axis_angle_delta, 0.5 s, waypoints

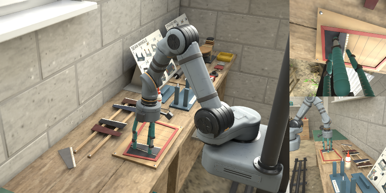R 421 57 31, 3 8 -100, 84 -55 -2, 65. Base. Camera -41 1135 855, 36 -82 -45, -91 -41 3

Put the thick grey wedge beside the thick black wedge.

position: -0.3 0.0 -0.2; rotation: 0.06 1.00 0.01 1.4; gripper: 6.0
